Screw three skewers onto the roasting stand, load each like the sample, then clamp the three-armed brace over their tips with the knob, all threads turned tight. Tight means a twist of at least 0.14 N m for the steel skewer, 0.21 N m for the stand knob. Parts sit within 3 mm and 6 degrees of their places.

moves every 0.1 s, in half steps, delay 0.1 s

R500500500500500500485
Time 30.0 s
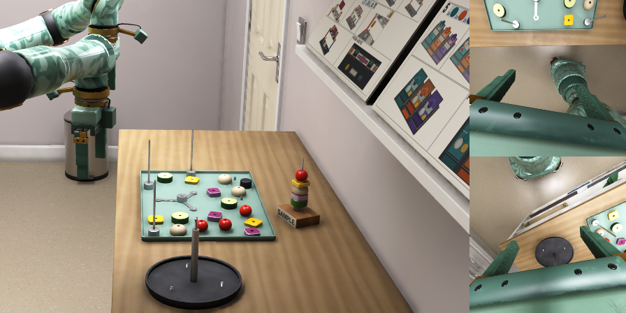C520 R438635600500600500512500599110e416573531 L430619680500600500490500401110e389590732

R503494486500506500500
R510484463500514500475 L498498500
R516474441500520500500 L498498498
R523468424500528500489
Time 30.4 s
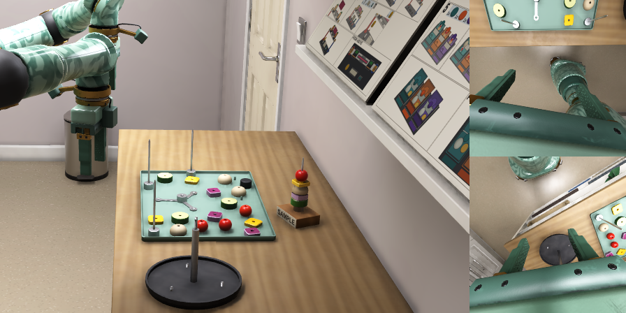C520 R439633594500600500519500598070e415572528 L430619680500600500490500401110e389591732

R523470430500526500500
R517478447500520500500
R508486469500512500500
hold
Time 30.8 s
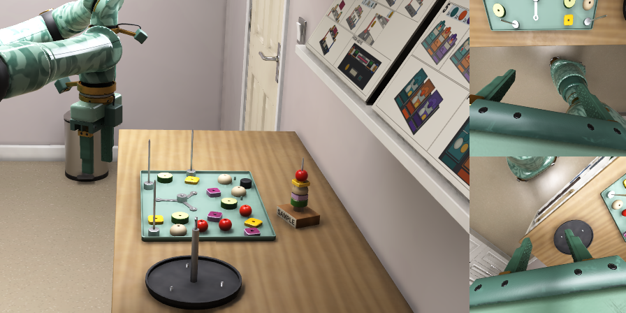C520 R444627581500600500536500593060e411570517 L430619679500600500490500401110e389591732

R500498498
R500500500
hold
B501502502
B504509509
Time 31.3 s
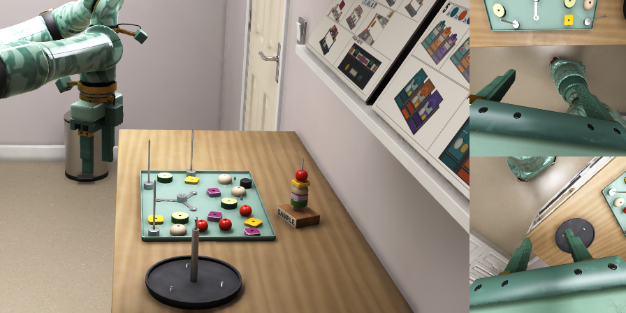C520 R444627580500600500536500593060e411569516 L430619680500600500490500401110e389591732

B508518517
B512526525
B515533533
B518540539
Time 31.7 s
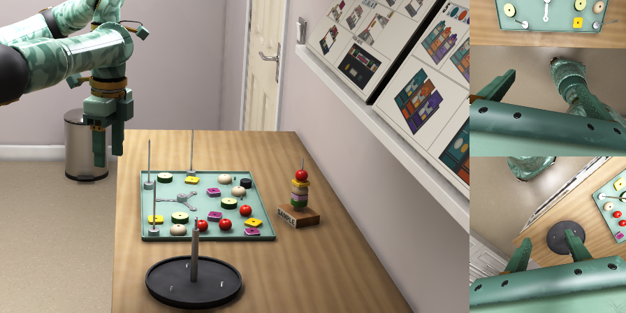C520 R449627592500600500532500595060e419569527 L430619691500600501495501400110e387590742

B520546544
B522551549
B522553551
B523554553
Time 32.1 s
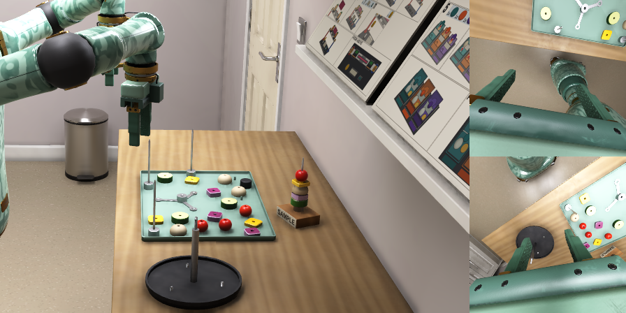C520 R460627627500600500518500598060e439569558 L428619722500600500508500400110e378590767

B524555553
B523554551
B521551548
B519546544
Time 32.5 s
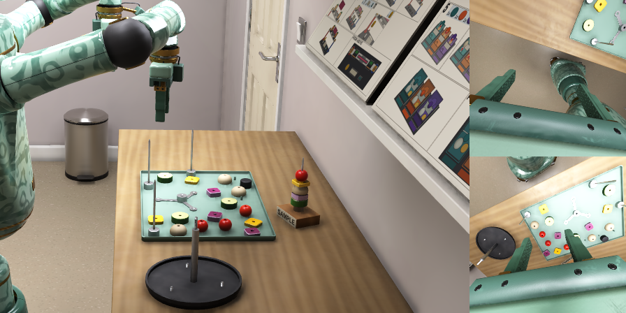C520 R467627676500600500500500600060e460569609 L419620764499600500526500403110e359591801

B517539539
B515533532
B512526525
B508517517
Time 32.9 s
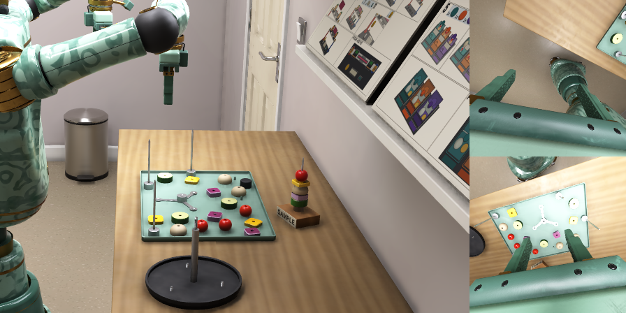C520 R466627703500600500490500600060e466569631 L410619786500600500536500407110e349591814

B504508508
hold
hold
hold
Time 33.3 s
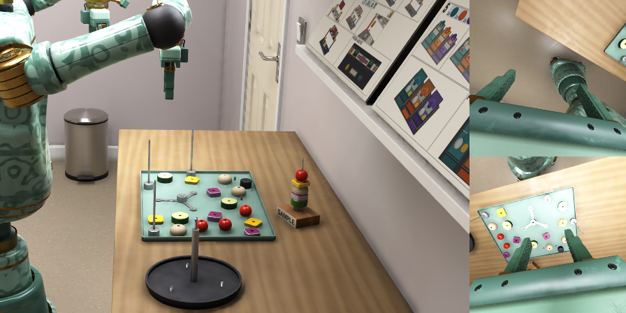C520 R466627712500600500487500599060e467569640 L406619792500600500539500408110e345591819

hold
hold
hold
R509514515500504500495
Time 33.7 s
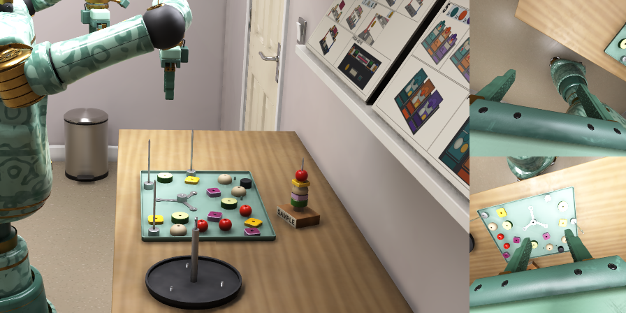C520 R466627712500600500487500599060e467569639 L407619792500600500539500408110e345591819

R520530537500510500487
R530546556500514500500
R534556566500516500492
R537560570502518500500
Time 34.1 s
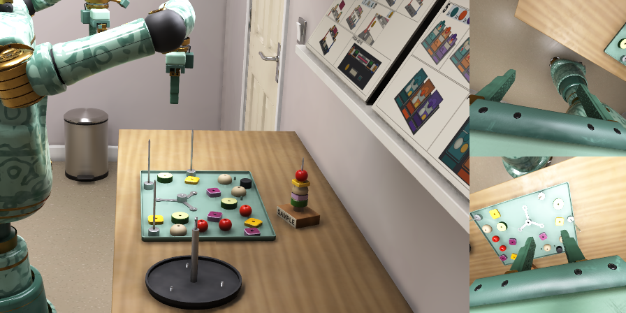C520 R470633719500600500494500600047e467573647 L407619792500600500539500408110e345590819

R537560570502518498493
R534558564502516498500
R530554556502514498500
R521546539502510498500
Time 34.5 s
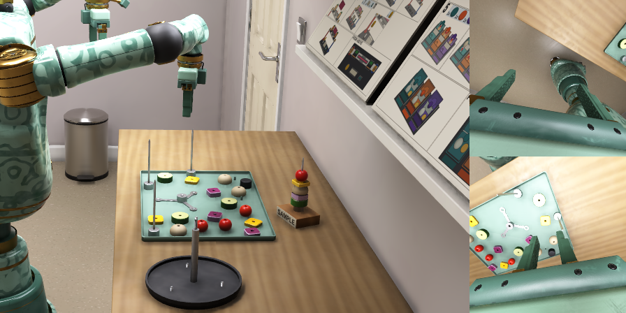C520 R478646733499600499507501600032e464583663 L407619792500600500539500408110e346590819

R511534521
R507518508
hold
hold
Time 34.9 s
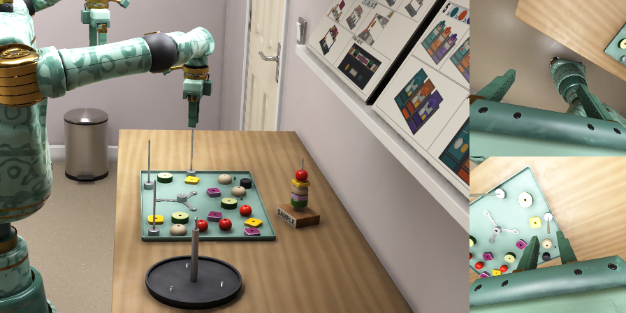C520 R481654739500600500511500599032e461590670 L407619792500600500539500408110e345590819

R500498500500502500500
hold
hold
R498522500
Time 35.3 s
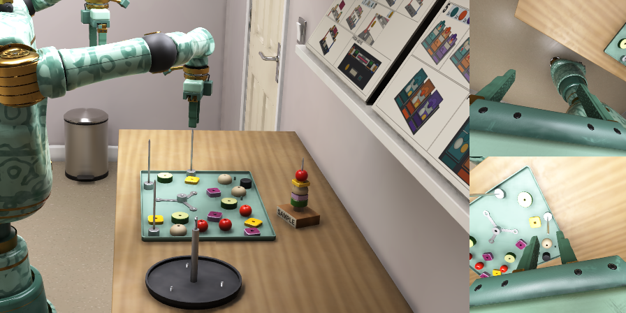C520 R481654739500600500512500599032e461590670 L407619792500600500539500408110e345591819

R498548500
R498566500
R498572500
R498562500502498500500
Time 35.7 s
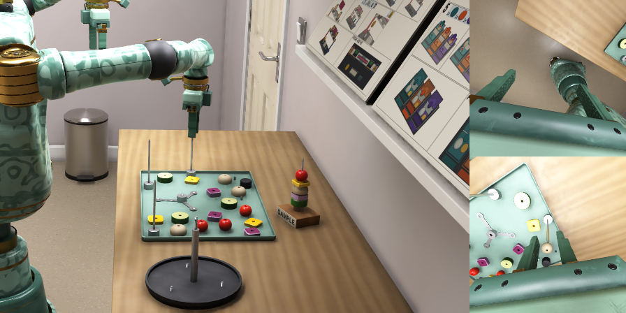C520 R481663739500600500512500599032e461595671 L407619792500600500539500408110e345591819

R498544500
R500522500
hold
hold
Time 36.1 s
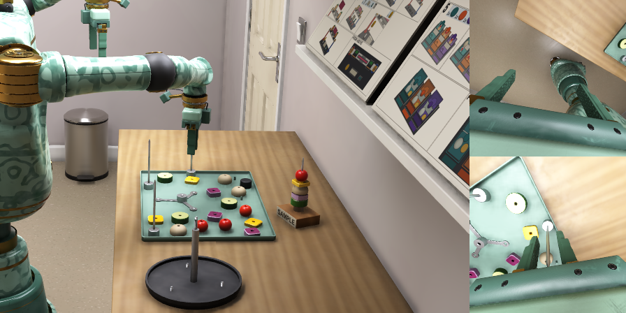C520 R481674740500600500511500599032e461602672 L407619792500600500539500408110e345591819

R498498498500500500468
hold
hold
hold
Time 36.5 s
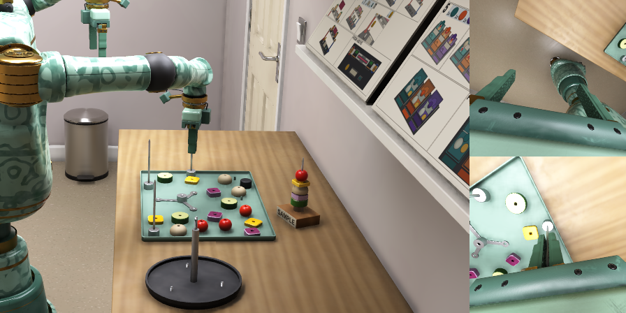C520 R481674739500600500511500599004e461602672 L407619792500600500539500408110e345591819

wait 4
R498498500
hold
hold
R501480484
R502464464
R503466430
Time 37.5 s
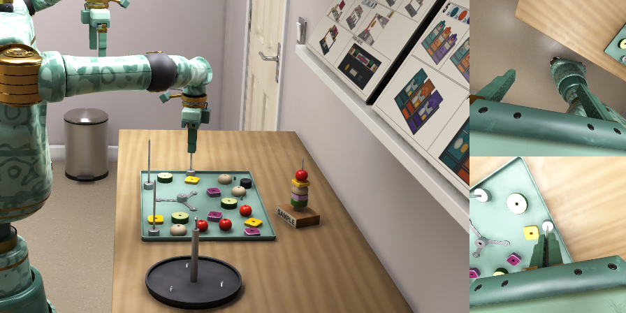C520 R481671737500600501511499599004e464598667 L407619792500600500539500408110e345591819

R503480402498500500500
R507486389
R507490387e529486390
R505492387
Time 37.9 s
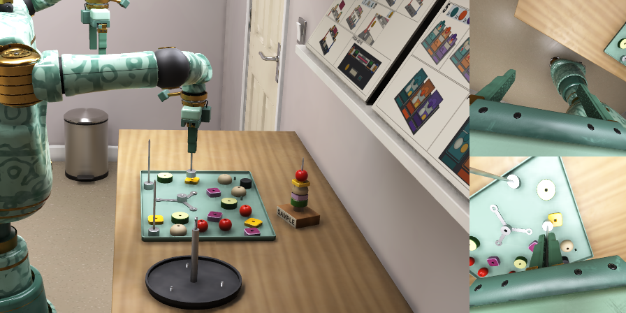C520 R482667719501600501511499599004e471594650 L407619792500600500539500408110e345591819

R505490389
R505490389
R505492387498502500500
R507492387
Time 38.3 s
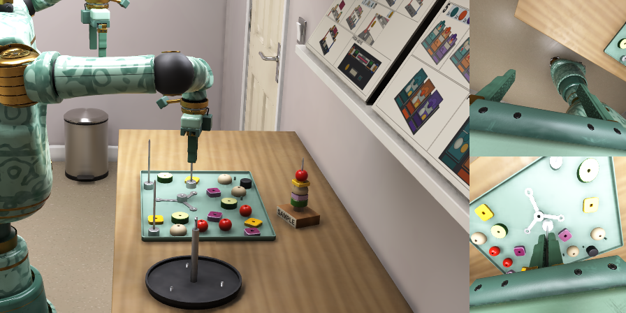C520 R482665695500600501511499599004e473591626 L407619792500600500539500408110e345591819

R504492385498500500500
R504492385
R505492387
R505492387
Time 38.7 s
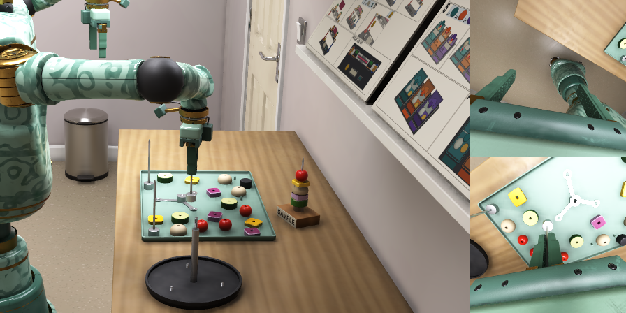C520 R484663668500600500511499599004e466589597 L407619792500600500539500408110e345591819

R504490385
R504492385
R505492387
R507492387
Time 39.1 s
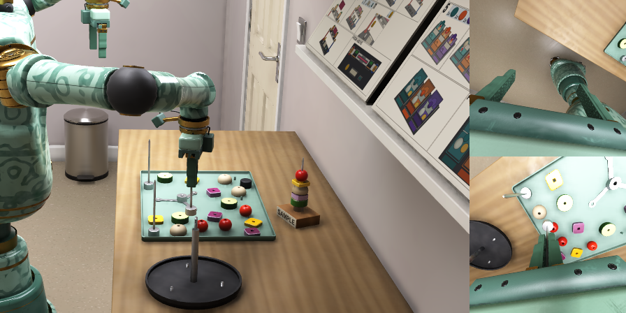C520 R484662647500600501511499599004e457590582 L407619792500600500539500408110e345591819

R505492387
R503492390
R503494390
R505504397
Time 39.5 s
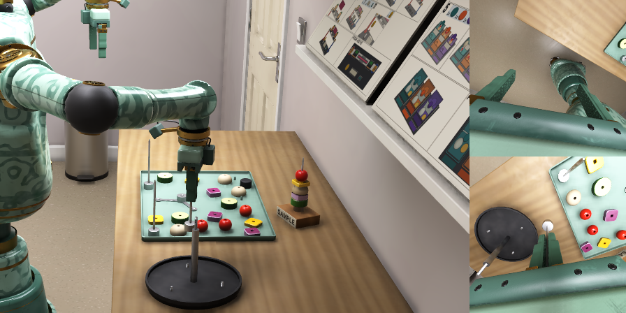C520 R486660623500600501511499599004e442594566 L407619792500600500539500408110e345591819

R504516412
R502528446
R502534476
R499522492
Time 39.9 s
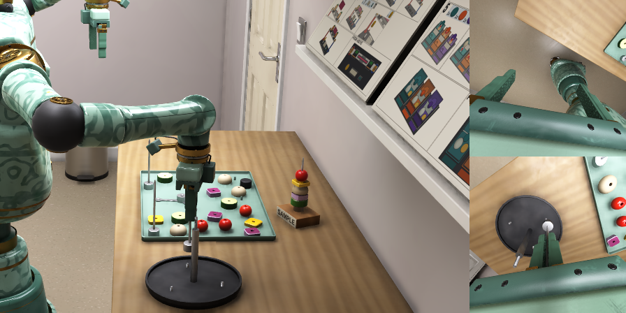C520 R486663605500600500511500599004e431599559 L407619792500600500539500408110e345591819

hold
hold
hold
R500500500
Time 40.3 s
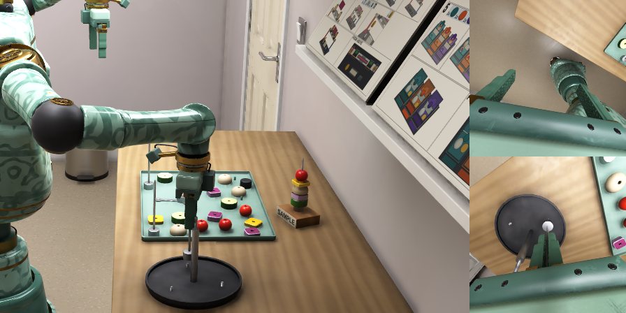C520 R486666604500600500511500599004e431600559 L407619792500600500539500408110e345591819

R500504502
R496508502
R494508502
R494508504
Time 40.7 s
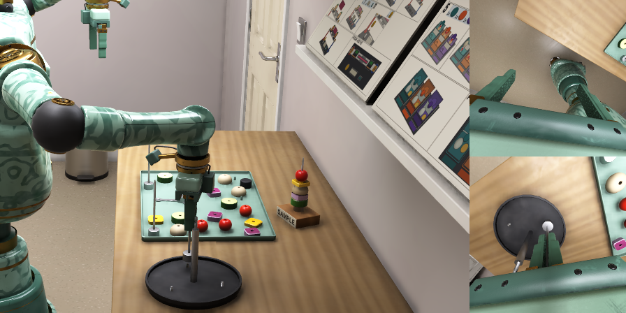C520 R486668604500600500511500599004e431600559 L407619792500600500539500408110e345591819

R498510502
R500510500
R500510500
R500508500
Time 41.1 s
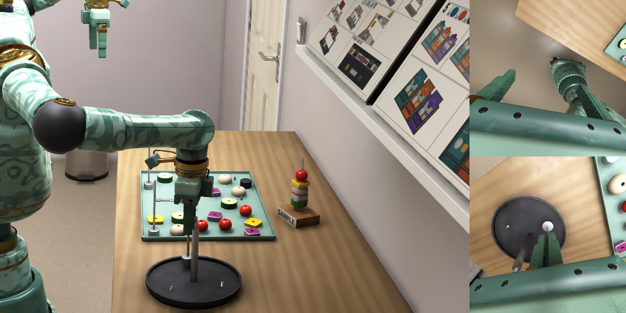C520 R486670605500600500511500599004e431600559 L407619792500600500539500408110e345591819

R500506500
R500504500
hold
hold
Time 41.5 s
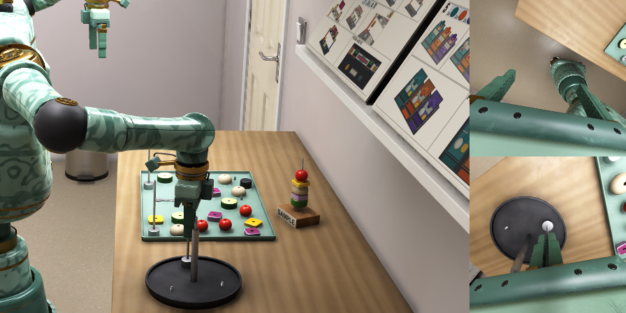C520 R486671605500600500511500599005e432600560 L407619792500600500539500408110e345591819

R500500500500544498500
R500500500502588498500
R500500500502600498500
R500500500500602500500
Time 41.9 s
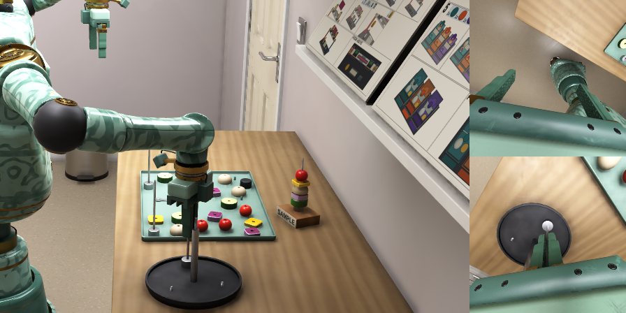C520 R486671604500600500560500580004e432600560 L407619792500600500539500408110e345591819

R500500500502602500500
R500500502502602498500
R500500502502600498500
R500500502502602498500
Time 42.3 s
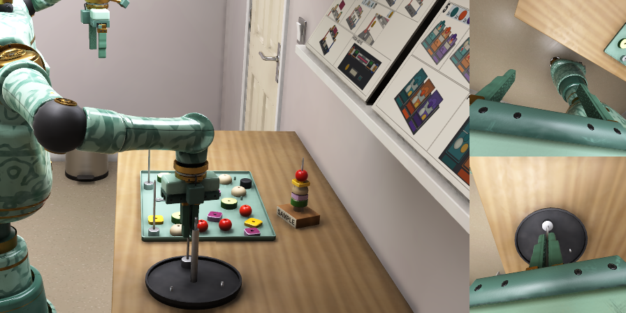C520 R486671604500600500597500525004e432600560 L407619792500600500539500408110e345591819

R500500502502602498500
R502500502502602498500
R502500502502600498500
R502500502502600498500
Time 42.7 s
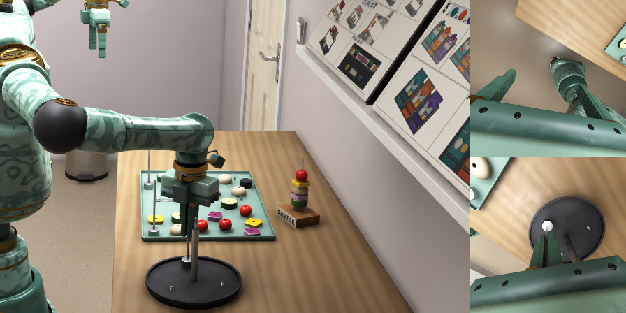C520 R485671604500600500581500441004e432600560 L406619792500600500539500408110e345591819

R502500502502602498500
R502500502502602498500
R502500502502602498500
R502500500502602498500
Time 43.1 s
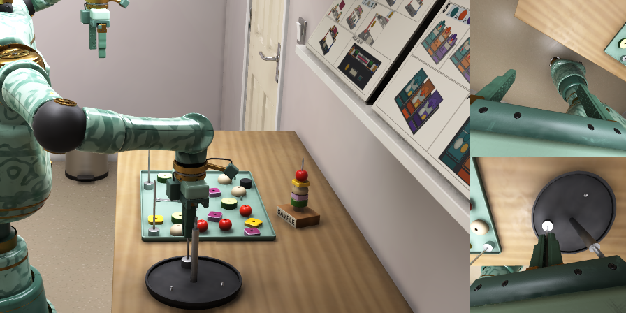C520 R485671605500600500526500403004e432600560 L407619792500600500539500408110e345591819

R502500500500602498500
R504500500500600500500
R504500500502602500500
R502500500502602500500
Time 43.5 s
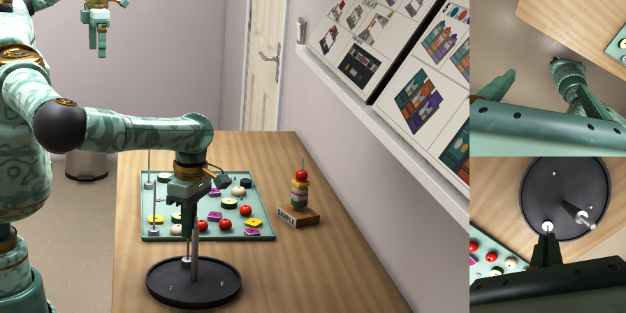C520 R485671605500600500450500413004e432600560 L406619792500600500539500408110e345591819

R502500500502602500500
R502500500502600500500
R502500498502602500500
R502500498502602498500
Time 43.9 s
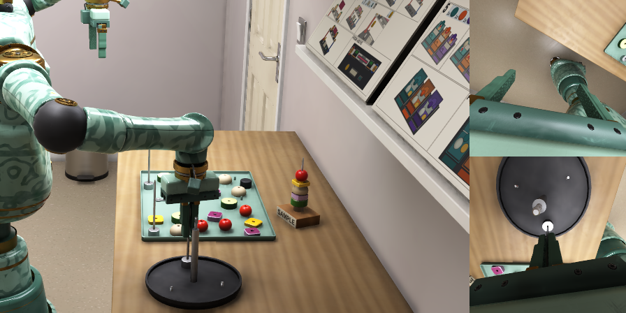C520 R485671605500600499404500473004e432600560 L407619792500600500539500408110e345591819

R502500498502602498500
R502500498502602498500
R500500498502602498500
R500500498502594498500
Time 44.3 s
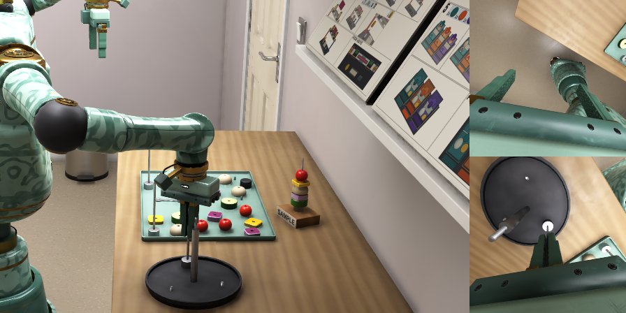C520 R486671605500600499413500549004e432600560 L407619792500600500539500408110e345591819

R500500498502558498500
R500500500502520498500
hold
hold
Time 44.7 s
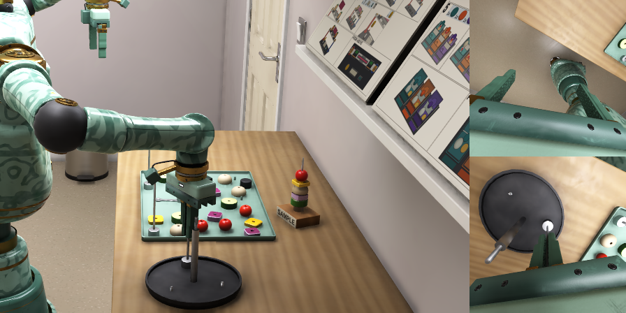C520 R486671605500600500436500577004e432600560 L407619792500600500539500408110e345591819

R500502498500456498514
R500502498500412498508
R500500500500398498500
R500498500500398500500
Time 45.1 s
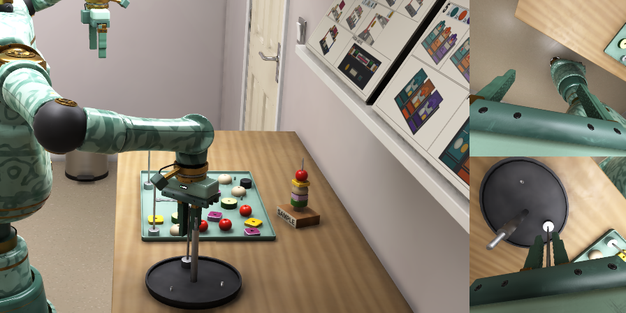C520 R486672604500600500410500543012e432600560 L407619792500600500539500408110e345591819

R500498500500398500500
R500498500500398500500
R498500500500398500500
R500500500500398498500
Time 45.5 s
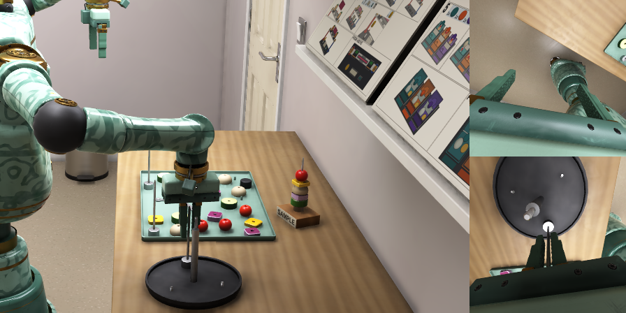C520 R486672604500600500406500467012e432600560 L407619792500600500539500408110e345591819

R500500500500398498500
R498500500498400500500
R500498500498398500500
R500498500500398500500
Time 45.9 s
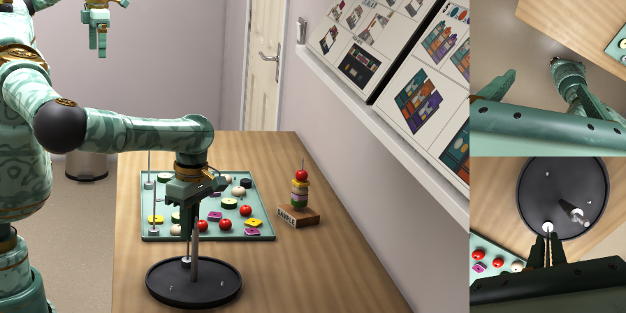C520 R486672604500600500466500406012e432600560 L407619792500600500539500408110e345591819

R498500500500398500500
R500500500500398498500
R500498500500400498500
R498498500500398500500
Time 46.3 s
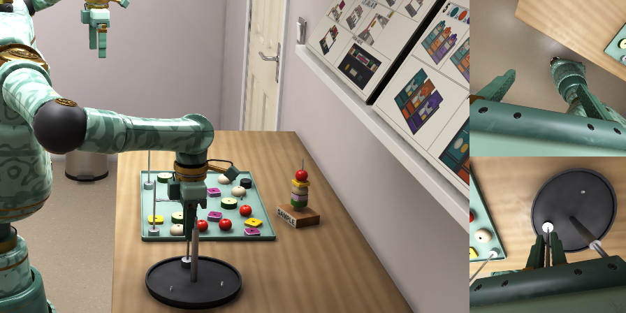C520 R486672605501600500533500406012e432600560 L407619792500600500539500408110e345591819

R500500500498398500500
R500500500498400500500
R500500500500398500500
R500498500500398500500
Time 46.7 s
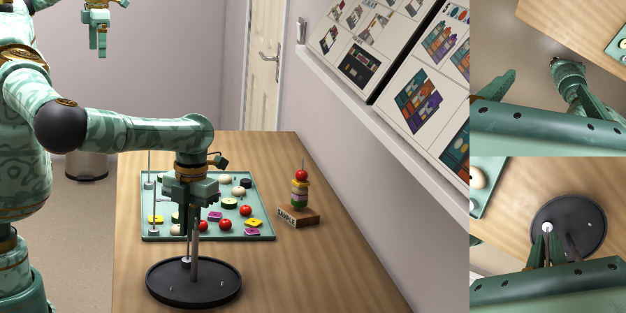C520 R486672605500600499590499456012e432600560 L407619792500600500539500408110e345591819

R500498498500398500500
R498500498500398500500
R500500500500398500500
R500498500500398500500
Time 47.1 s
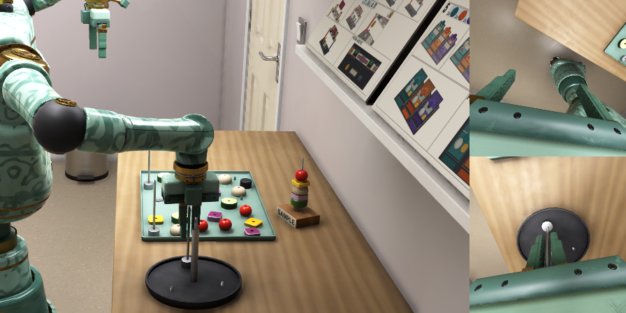C520 R486672604500600500595500532012e431600560 L407619792500600500539500408110e345591819

R498500500498398500500
R498500500498398500500
R500498500500398500500
R500500500500404500500
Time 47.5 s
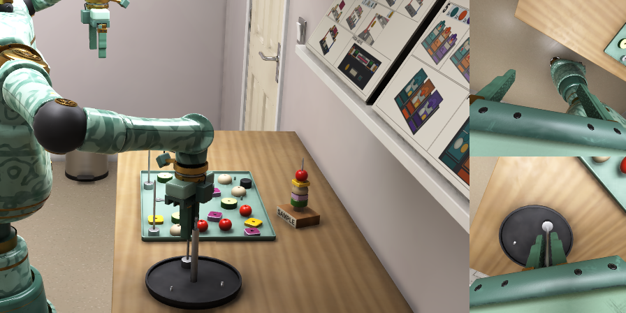C520 R486672604500600500544500590012e432600560 L407619792500600500539500408110e345591819

R500500500500438500500
R500498500500482500488
R500498500500538500500
R500500500500582500500
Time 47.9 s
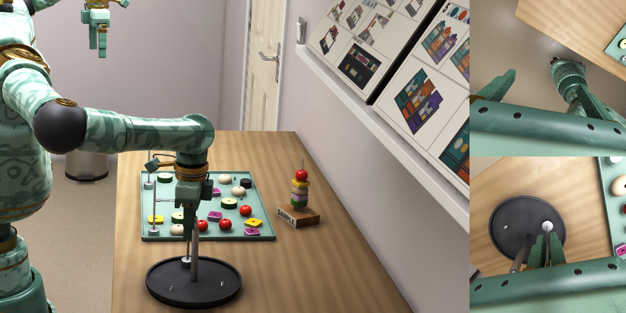C520 R486672604500600500513500599004e432600560 L407619792500600500539500408110e345591819

R498500500500600500500
R498500500502604500500
R500500500502602500500
R500500502502602500500
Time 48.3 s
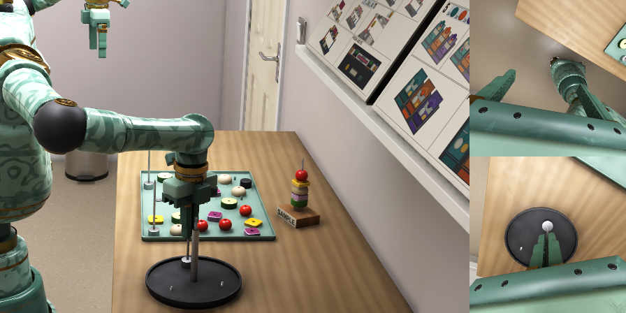C520 R486672604500600499583500555004e432600560 L407619792500600500539500408110e345591819

R500500502502604500500
R500500502502602500500
R500500502502600498500
R500500502502600498500
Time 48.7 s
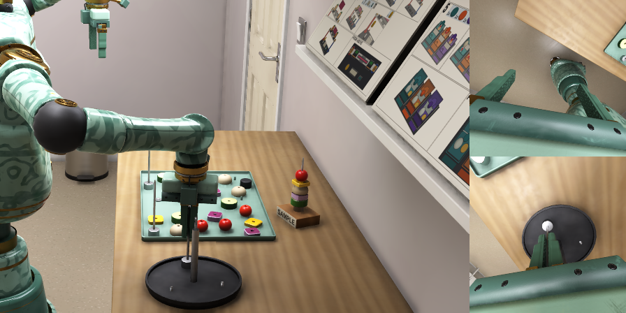C520 R485672604500600499599500490004e432600560 L407619792500600500539500408110e345591819

R502500502502604498500
R502500502502602498500
R502500502502602498500
R502500502502602498500
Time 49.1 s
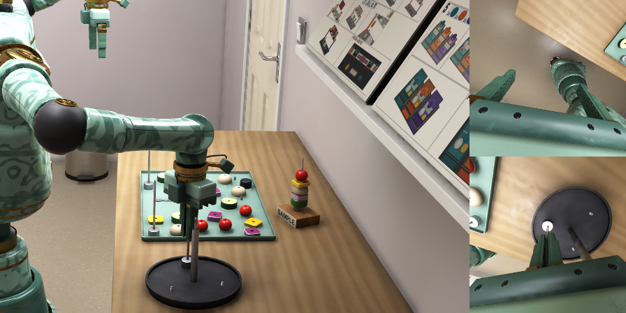C520 R485672604500600499563500422004e432600560 L407619792500600500539500408110e345591819

R502500500502604498500
R502500500500604498500
R502500500500602500500
R502500500502602498500
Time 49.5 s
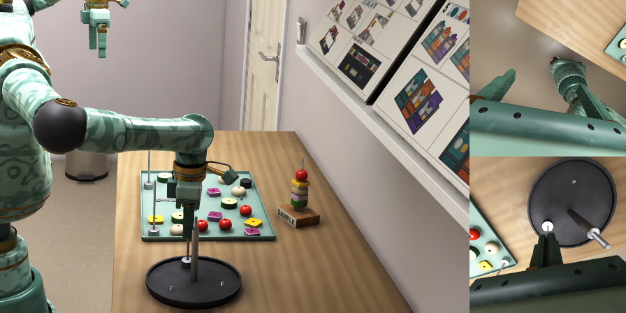C520 R485672604500600499489499401004e432600560 L407619792500600500539500408110e345591819

R502500500500602498500
R502500500500602500500
R502500500502602500500
R502500500502602500500
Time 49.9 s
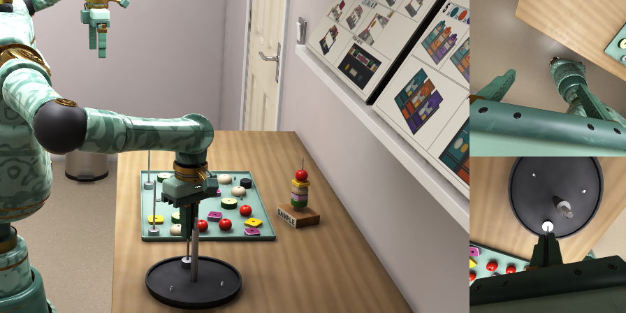C520 R485672605500600499422500437004e432600560 L407619792500600500539500408110e345591819

R502500498502604500500
R502500498502604498500
R502500498502602498500
R502500498502602500500
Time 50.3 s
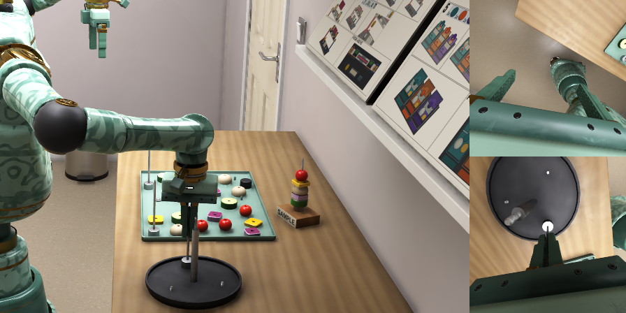C520 R486672605500600499401500511004e432600560 L407619792500600500539500408110e345591819

R502500498502602498500
R500500500502596498500
R500500498502560498500
hold
